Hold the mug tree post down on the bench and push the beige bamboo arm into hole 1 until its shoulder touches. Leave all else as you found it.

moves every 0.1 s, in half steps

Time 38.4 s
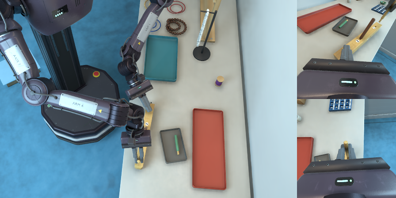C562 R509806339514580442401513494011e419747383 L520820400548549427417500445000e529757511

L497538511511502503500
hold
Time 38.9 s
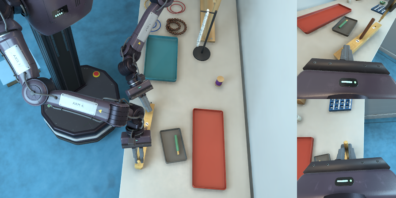C562 R509806339514580442401513494011e419747383 L520820400548548427416500445000e529757511

R503500495
hold
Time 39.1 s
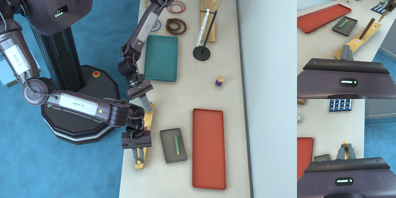C562 R509806338514580442401513494011e420747383 L520820400548548427416500445000e529757511

hold
hold
R499508504
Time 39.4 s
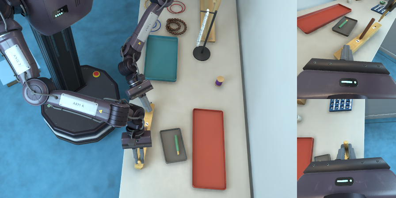C562 R509806338514580442401513494011e420747383 L520820400548548427416500445000e529757511

R500516506
R502518508
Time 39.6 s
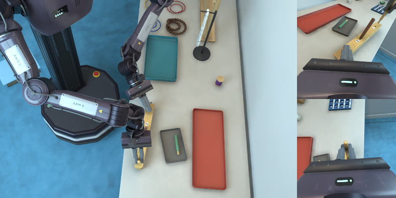C562 R509808339514580442401513494011e420747383 L520820400548548427416500445000e529757511

R502514508
R502514508
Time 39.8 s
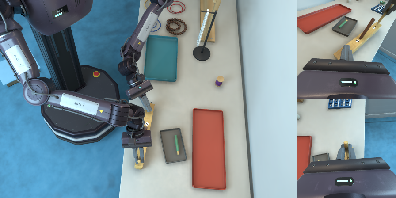C562 R509810340514580442401513494011e420748383 L520820400548548427416500445000e529757511

R501512506
R501510504
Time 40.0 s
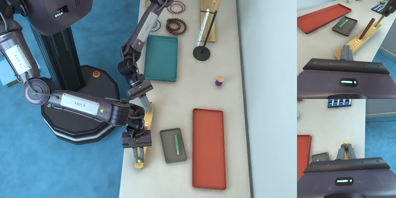C562 R509811340514580442401513494011e420748384 L520820400548548427416500445000e529757511

R501508504
R501512506
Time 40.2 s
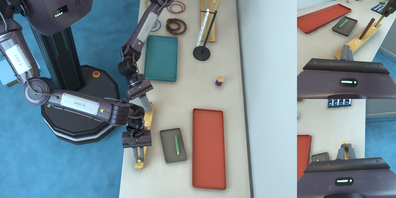C562 R509811341514580441401513495011e420748384 L520820400548548427416500445000e529757511

R501512506
hold
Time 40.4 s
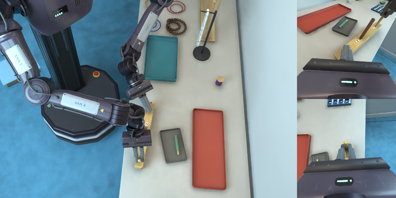C562 R509812341514580441401513495011e420748384 L520820400548548427416500445000e529757511

hold
hold
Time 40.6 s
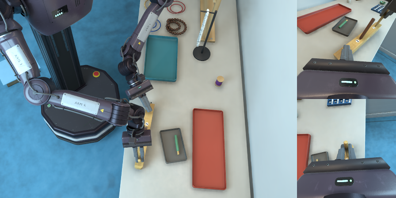C562 R509812341514580441401513495011e420749384 L520820400548548427416500445000e529757511

R501508504502496500500
R501512506502492500500
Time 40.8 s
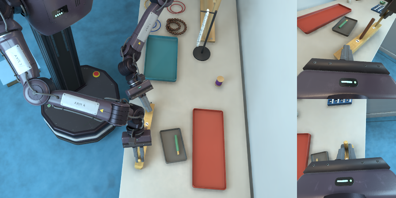C562 R510813342515580442401514493011e419749384 L520820400548548427416500445000e529757511

R502514508501490498500
R500516510501488496500
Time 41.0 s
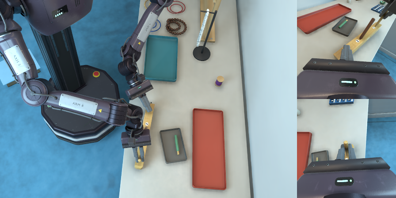C562 R510813342518579442402515490011e418749383 L520820400548548427416500445000e529757511

R500518510501486496500
R501522512503484495500
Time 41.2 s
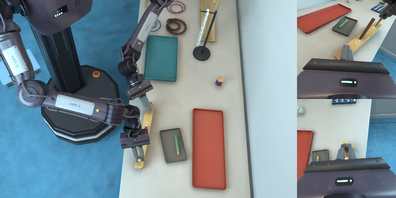C562 R510813342524578442403518485011e415749381 L520820400548548427416500445000e529757511

R501524514503484495500
R501522514503484497500
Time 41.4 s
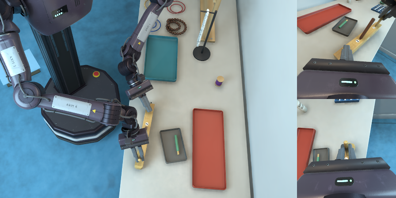C562 R510814343528577443404520481011e412749380 L520820400548548427416500445000e529757511

R501522514503486497500
R501524514503486497500
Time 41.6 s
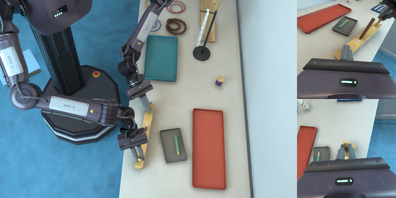C562 R510815343533576445406523476011e409749379 L520820400548548427416500445000e529757511

R501522514503486497500
R501520512503486497500
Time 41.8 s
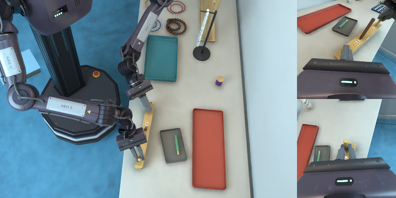C562 R510815343537576446408525472011e407748378 L520820400548548427416500445000e529757511

R501520512501484498500
R500518510501486498500
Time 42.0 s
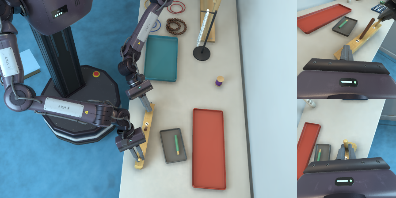C562 R510815344542574448410527467011e405748376 L520820400548548427416500445000e529757511

R499510504501492498500
R500502500
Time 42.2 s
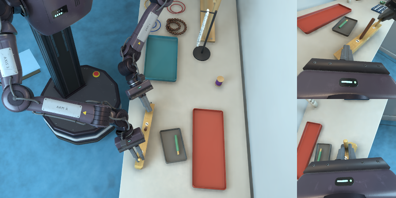C562 R510815344544574448411529465011e403748376 L520820400548548427416500445000e529757511

R500500498500498502500
hold
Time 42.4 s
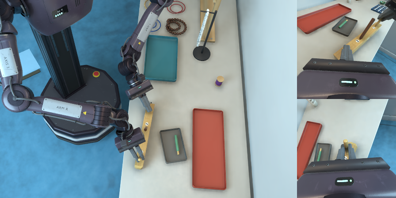C562 R511815344544574449411528465011e403747376 L520820400548548427416500445000e529757511

R500500500 L497538513
hold
hold
R500498498
R500498498500500500523
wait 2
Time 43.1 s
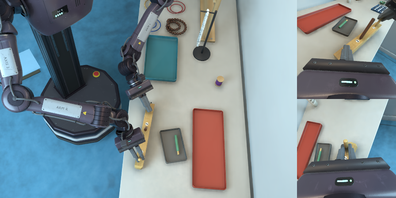C562 R511815344544574449411528465011e403747376 L520820400548549427416500445000e529757511

hold
hold
